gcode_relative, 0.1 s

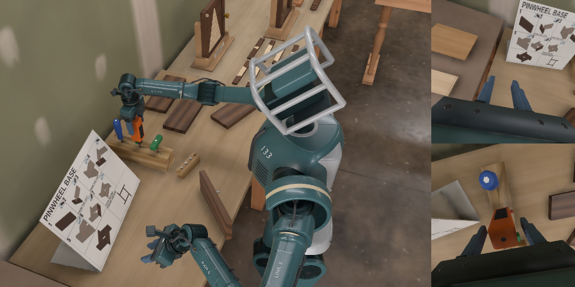R 597 -395 992, -1 0 -100, -33 -94 0, 72. L 455 234 1075, 67 -19 -72, -27 -96 0, 36. Base. Camera 223 944 2240, 3 -70 -71, -100 -3 -2

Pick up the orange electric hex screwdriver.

T1 G91 G1 X-0.2 Y0.2 Z-7.8
